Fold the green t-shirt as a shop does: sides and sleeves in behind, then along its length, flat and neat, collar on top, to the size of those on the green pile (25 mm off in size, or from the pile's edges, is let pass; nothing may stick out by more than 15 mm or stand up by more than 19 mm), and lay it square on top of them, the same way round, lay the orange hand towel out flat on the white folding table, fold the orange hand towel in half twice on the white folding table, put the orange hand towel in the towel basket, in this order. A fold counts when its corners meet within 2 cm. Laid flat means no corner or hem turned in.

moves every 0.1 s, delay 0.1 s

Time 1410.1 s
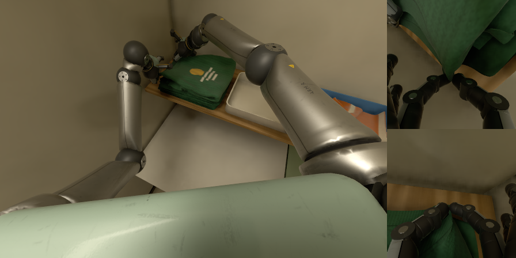C559 R474608435443565550535464586000t500487645i523577645m500504646r477578645e546553329 L454606393501578563495563422000t500510645i523423645m500493648r477422645e444615285 E494559

hold
hold
R501499496
hold
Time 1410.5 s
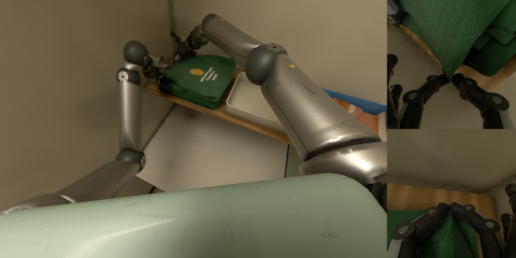C559 R474609435443565550535464586000t500487645i523577645m500504646r477578645e547553329 L454606393501578563495563422000t500510645i523423645m500493648r477422645e444615285 E494559

Rt500530482i500503499m500460468r500502499 Lt500471481i500497499m500544464r500498499
R501498497t500514492i500512493m500481486r500512494 L500499498t500489492i500488494m500522484r500489495
Rt500494498i500518489m500509498r500519488 L500498498t500511499i500483490m500491497r500481490
Rt500486500i500516490m500520500 Lt500520500i500482489m500479499r500482489
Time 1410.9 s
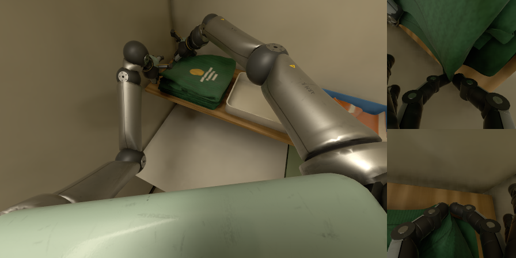C559 R474608435443565550536464586000t500488645i523583642m500505646r477584642e547553329 L454606392501578563495563422000t500510644i523417642m500493647r477417642e444615285 E494559

R500498496t500483501i500513491m500523501r500512491 L500498498t500523501i500484489m500476500r500485488
Ri500509493m500518502r500509493 L500498498t500516501m500481501
R501498497t500494501i500507494m500507501 L501498498t500507500m500493500r500494495
R501498497m500500501r500504497 L501498498t500501500i500498498r500497498
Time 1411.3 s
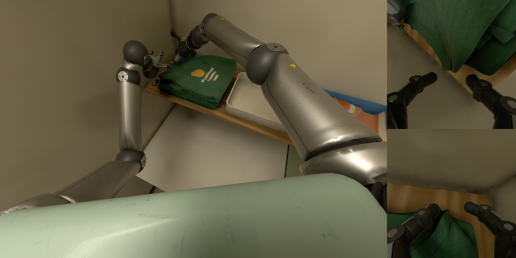C559 R474608435443565550536464586036t500473645i523600631m500527646r477601631e547553329 L454606392501578563495563422042t500530645i523398630m500471646r477399630e445615285 E494559

Rm500499500 L500498498m500501500
R501498496 L500498498
Rm500499500 L500498497
R501498497
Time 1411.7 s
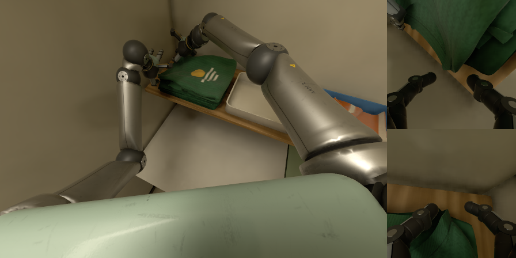C559 R474608435443565550535464586035t500473645i523602629m500525647r477603629e547553329 L454605392501578563495563422041t500530645i523398629m500472646r477397629e445615285 E494559

R501498497 L500498498
R501497496 L500497498
R501498496
hold
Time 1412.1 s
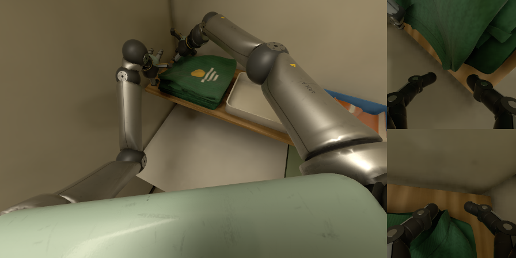C559 R474607435443565550535464586034t500473645i523602629m500525647r477603629e547553329 L454605391501578563495563422041t500530645i523397629m500472646r477397629e445615285 E494559

hold
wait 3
R501492495501500500500 L501492496501499499500
R501484494502500500500 L501485493501498498500
R502481493502500499500 L502483491501498498500
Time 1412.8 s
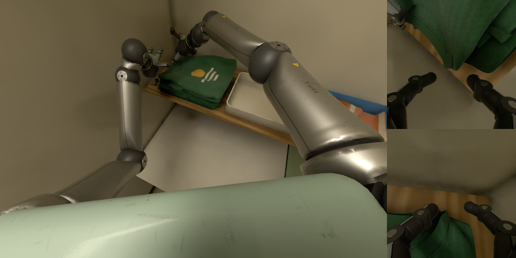C559 R474604435443564551535463586034t500473645i523602629m500525647r477603629e550552329 L455602390502577563497563423041t500530645i523397629m500472646r477397629e446615286 E494559

R503482492502500499500 L503483492502498498500
R503483493502499499500 L504485493502497497500
R504484495502499499500 L505486495502496496500
R505485495502499498500 L507487495502495495500
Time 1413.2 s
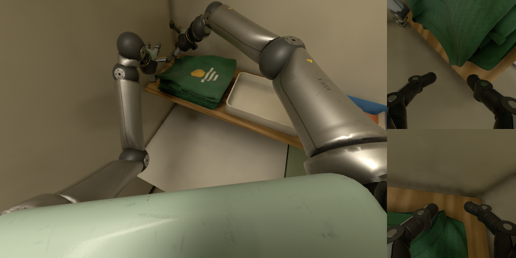C559 R475597433444564553534460585034t500473645i523602629m500525647r477603629e556549330 L456596388502576565504565424041t500530645i523397629m500472646r477397629e448614286 E494559

R507486494501498497500 L508487494502495494500
R508485493501498496500e503487500 L510486493502495494500
R511485493501498496500e506485499 L512486493502494493500
R513485492501497496500e507488499 L514486492503494493500
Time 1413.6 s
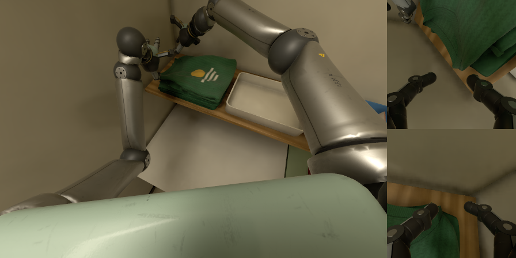C559 R479592431446565553530457585034t500473645i523602629m500525647r477603629e559546330 L460591386504574568514567427041t500530645i523397629m500472646r477397629e449614286 E494559

R515486491501497496500 L516487491503494494500
R516486491501497496500 L517488491503494494500
R518489490500498496500 L517490491502494494500
R518489490500498497500 L518491491502494494500
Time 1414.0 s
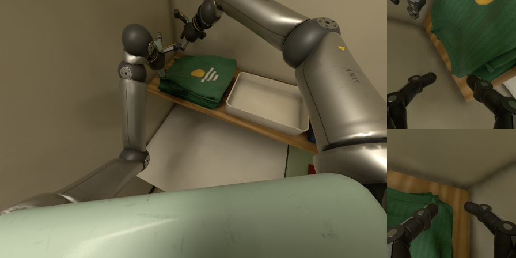C559 R486586428448568551524454585034t500473645i523602629m500525647r477603629e567540329 L468585383504570571529567432041t500530645i523397629m500472646r477397629e447614287 E494559

R519490490501498497500 L519491490502494494500
R520491490501498497500 L519493490502495494500
R520492491501498497500 L519494490503496494500
R520494491500498496500 L518496490502496495500
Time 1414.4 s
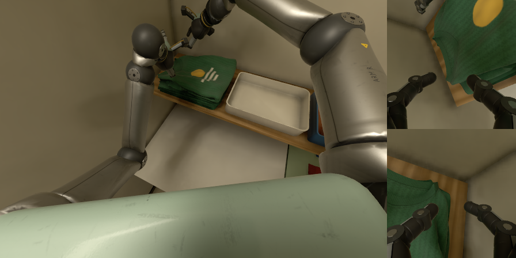C559 R495582425449569551519451585034t500473645i523603629m500525647r477603629e576538327 L476582379504567574540566437041t500530645i523397629m500472646r477397629e445614288 E494559

R519496490500498497500 L518497491502495495500
R519497490500498497500 L518498491502495495500
R518498491501498497500e511495497 L517498491502496496500
R511498494 L510498494501498497500
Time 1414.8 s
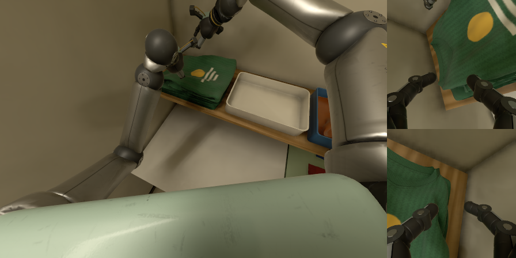C559 R502581422451571550515450586034t500473645i523603629m500525647r477603629e581537326 L483581376504565576548565442041t500530645i523397629m500472646r477397629e442613289 E494559

L502499497
hold
R498499499 L498500499
hold
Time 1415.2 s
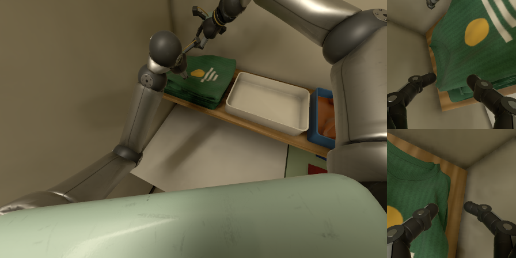C559 R504581421451571550514450585034t500473645i523602629m500525647r477603629e584536325 L485581375504565576550565442041t500530645i523397629m500472646r477397629e442612289 E494559

hold
R499498499
hold
R498499499
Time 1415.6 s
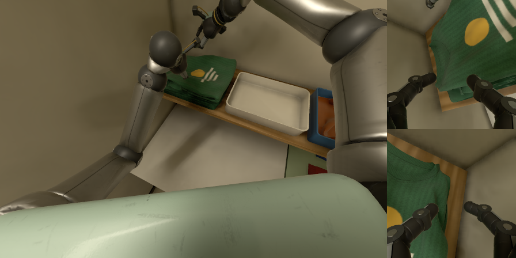C559 R504581421451571550514450585034t500473645i523603629m500525647r477603629e584536325 L485581375504565576550565442041t500530645i523397629m500472646r477397629e442612289 E494559

hold
hold
hold
R503498497499497497500t500498500m500503500
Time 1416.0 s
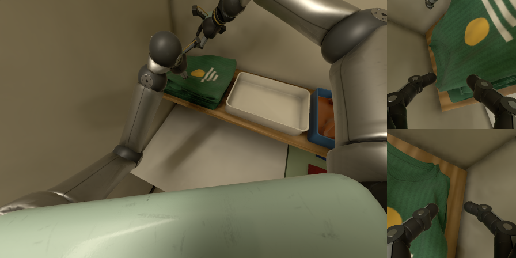C559 R504581422451571550514450585034t500473645i523603629m500525647r477603629e584536325 L485581375504565576550565442041t500530645i523397629m500472646r477397629e442612289 E494559

R507498495499494495500t500494500m500506500
R508498495499493493500t500491500m500510500
R508499495499493493500t500489500m500511500
R508499495498493493500t500488500m500512500
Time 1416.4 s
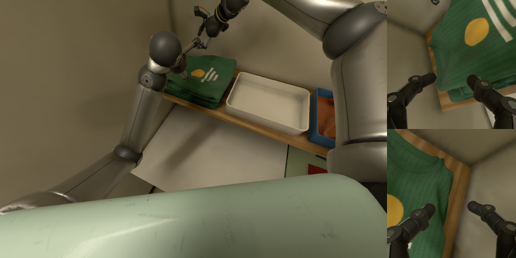C559 R507581420453576545503450587046t500467645i523603629m500532647r477603629e582533325 L485581375504565576550565442041t500530645i523397629m500472646r477397629e441612289 E494559

R509500495498493493500t500487500m500512500
R508499495498492493500t500487500m500512500
R509500495498492492500t500487500m500512500
R509500496499492492500t500489499m500510499
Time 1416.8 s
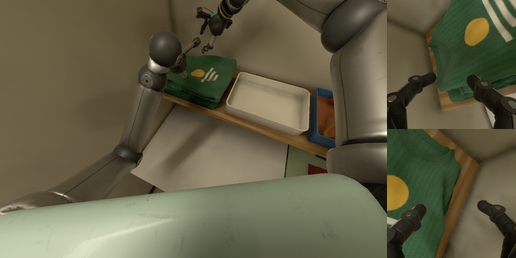C559 R512581419457583536486454588077t500452645i523603629m500547647r477603629e577528325 L485581375504565576550565442041t500530645i523397629m500472646r477397629e442612289 E494559

R509501495498492492500
R509501495498491491500
R509500495498491491500m500502500
R509501495498491491500
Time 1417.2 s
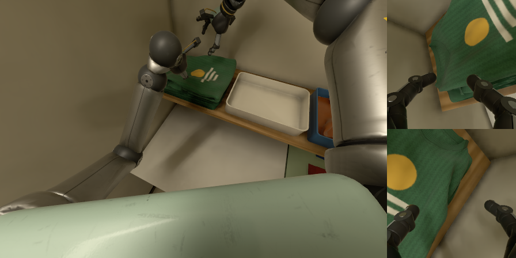C559 R517582418463588529469459586090t500446645i523603629m500553646r477603629e568524326 L485581375504565576550565442041t500530645i523397629m500472646r477397629e442612289 E494559

R509501495498490490500
R510502495499490490500
R509501495500490490500
R511502494501491490500
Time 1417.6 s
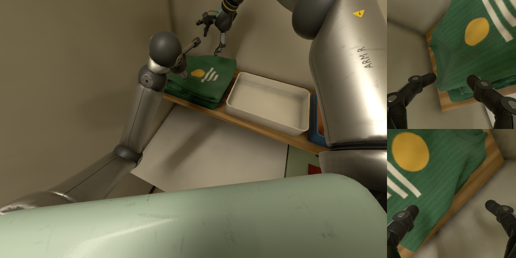C559 R521583417472593522451466580091t500445644i523603629m500554646r477603629e556522326 L485581375504565576550565442041t500530645i523397629m500472646r477397629e442612289 E494559

R511502494503491490500
R514504495503490490500
R514504495503490490500
R512504496503491491500e499497499
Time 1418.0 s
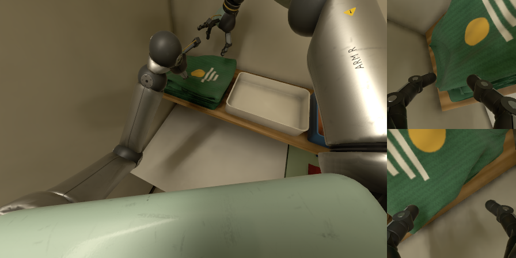C559 R526585417481596523437471572091t500445644i523603629m500554646r477603629e555521326 L485581375504565576550565442041t500530645i523397629m500472646r477397629e442612289 E494559

R511505496502491491500e498497499
R511505496502491490500e497498499
R509505497503491491500e498500500
R508506497503492492500
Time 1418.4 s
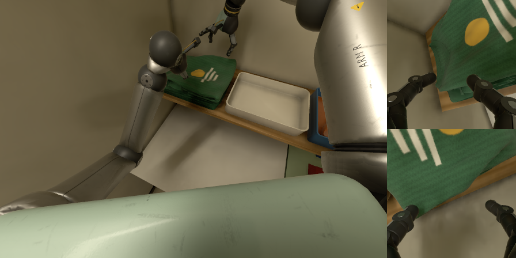C559 R531587416491597524424478561091t500445644i523603629m500554646r477603629e557518325 L485581375504565576550565442041t500530645i523397629m500472646r477397629e442612289 E494559

R507506497503492492500
R505507497502492492500
R503508497502493492500
R500509498502494493500
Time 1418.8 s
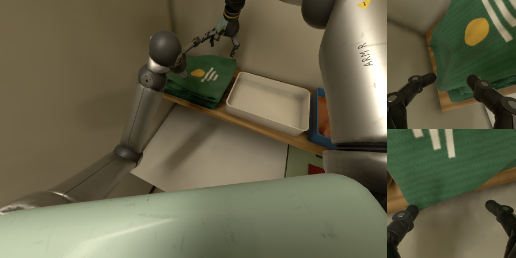C559 R534590416500596527415485550091t500445644i523603629m500554646r477603629e559517324 L485581375504565576550565442041t500530645i523397629m500472646r477397629e442612289 E494559

R499510498502495495500
R499516497
R500521497
R501526498e501519507
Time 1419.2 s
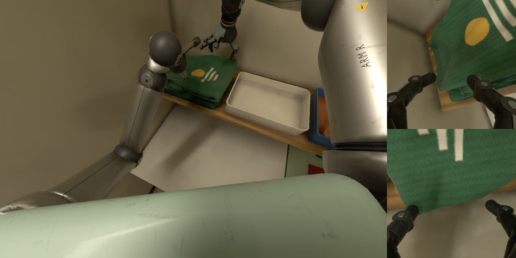C559 R534597416504596529411490545091t500445644i523603629m500554646r477603629e560519325 L485581375504565576550565442041t500530645i523397629m500472646r477397629e442612289 E494559

R501526498e501520507
R500516498e498515505
hold
R499499497
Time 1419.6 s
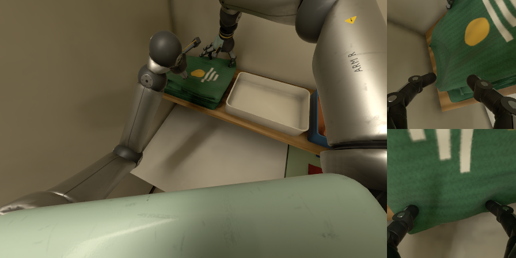C559 R534605416504596529411490545091t500445644i523603629m500554646r477603629e561524326 L485581375504565576550565442041t500530645i523397629m500472646r477397629e442612289 E494559

hold
hold
R500500498
R500501499
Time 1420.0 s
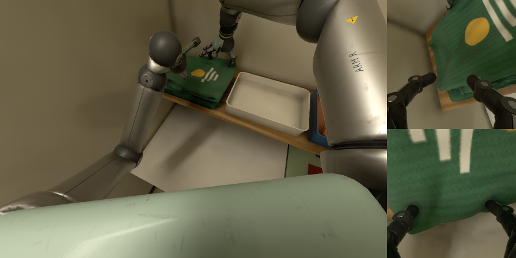C559 R535605416504596529411489545091t500445644i523603629m500554646r477603629e562524327 L485581375504565576550565442041t500530645i523397629m500472646r477397629e442612289 E494559

R500502499
hold
R500501498
R500501498t500499501
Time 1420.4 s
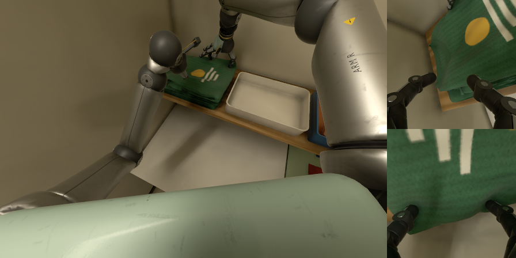C559 R535606416504596529411490545091t500445644i523603629m500554646r477603629e561525327 L485581375504565576550565442041t500530645i523397629m500472646r477397629e442612289 E494559

R500502498
R500502499
Rt500499500
hold
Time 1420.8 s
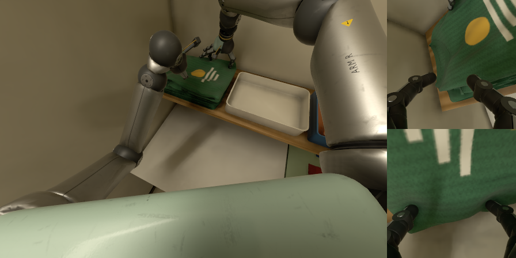C559 R535607417504596529411490545092t500444645i523603629m500554646r477603629e561526327 L485581375504565576550565442041t500530645i523397629m500472646r477397629e442612289 E494559

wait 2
R499500498
R499501498
R500501498
R500501498
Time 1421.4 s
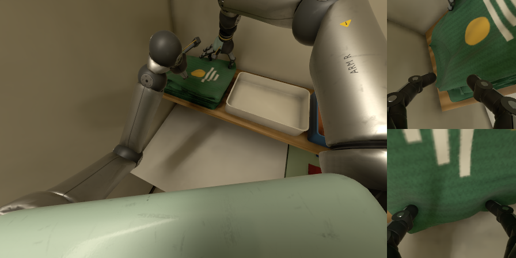C559 R535607417504596529411490545093t500444645i523603629m500554646r477603629e561526327 L485581375504565576550565442041t500530645i523397629m500472646r477397629e442612289 E494559

hold
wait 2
R500500499
R500501499
hold
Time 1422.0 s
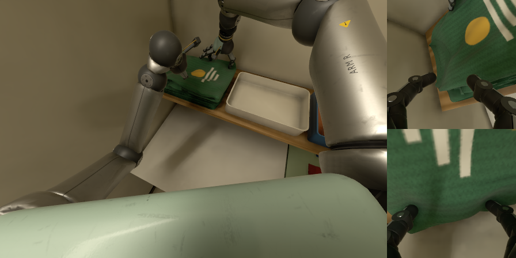C559 R535607417504596529411490545092t500444645i523603629m500554646r477603629e561526327 L485581375504565576550565442041t500530645i523397629m500472646r477397629e442612289 E494559

hold
R500501498
hold
hold
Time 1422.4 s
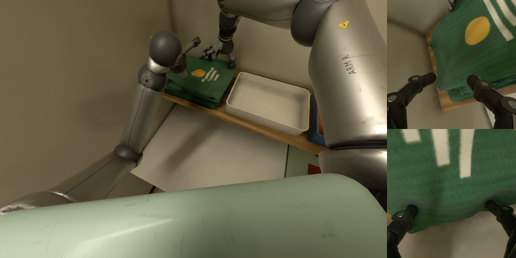C559 R535608417504596529411490545092t500444645i523603629m500554646r477603629e561526327 L485581375504565576550565442041t500530645i523397629m500472646r477397629e442612290 E494559

hold
R500501499500500500500t500500499
R500501499500500499500
R500501499501500498500
R501501500501500498500t500500501
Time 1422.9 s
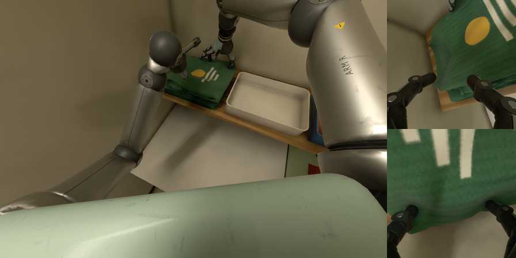C559 R535608417505596529411491545092t500444644i523603629m500554646r477603629e559527327 L485581375504565576550565442041t500530645i523397629m500472646r477397629e442612290 E494559

R501501501501500498500t500500501
R501501501501500498500
R501501502500500498500
R502501503500500498500
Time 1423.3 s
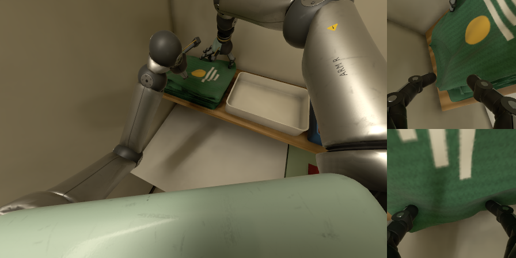C559 R535608418508595530411494546092t500444645i523603629m500554646r477603629e557527328 L485581375504565576550565442041t500530645i523397629m500472646r477397629e442612290 E494559

R503501504
R504501504
R504501505e491513502
Re492512502
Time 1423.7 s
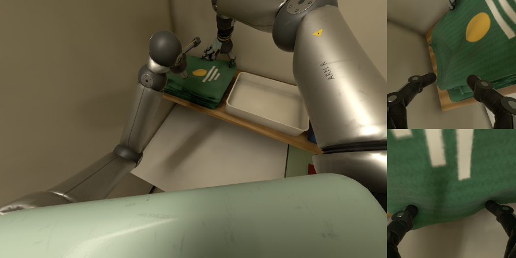C559 R536609421510595529411495546093t500444645i523603629m500554646r477603629e552531328 L485581375504565576550565442041t500530645i523397629m500472646r477397629e442612290 E494559

hold
hold
R501495498
R501488498
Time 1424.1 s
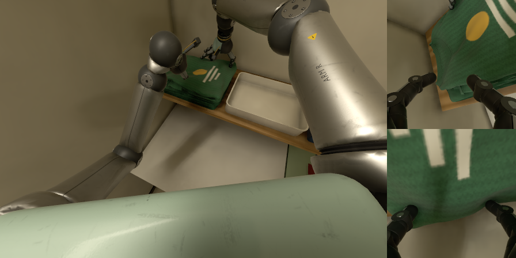C559 R536609421510595529411495546093t500444645i523603629m500554646r477603629e552532329 L485581375504565576550565442041t500530645i523397629m500472646r477397629e442612289 E494559

R501484498501500501500
R500483496501500502500
R500481494502500503500
R500481492503500504500
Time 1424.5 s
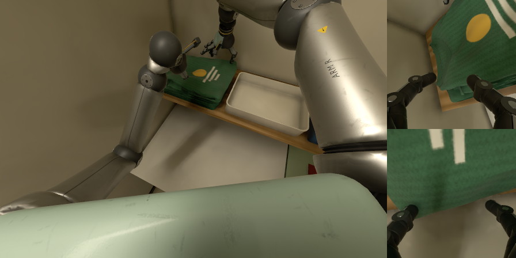C559 R536602421508595530411493546092t500444645i523603629m500554646r477603629e553528327 L485582375504565576550565442041t500530645i523397629m500472646r477397629e442612289 E494559

R500481492503499505500
R500483492502499505500
R499484492502500505500
R498487492502500504500
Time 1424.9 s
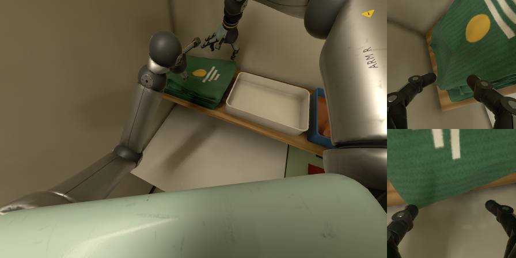C559 R536594418500594535412484545092t500444645i523603629m500554646r477603629e566521325 L485581375504565576550565442041t500530645i523397629m500472646r477397629e441612289 E494559

R498492495
R499497497
hold
R499499498
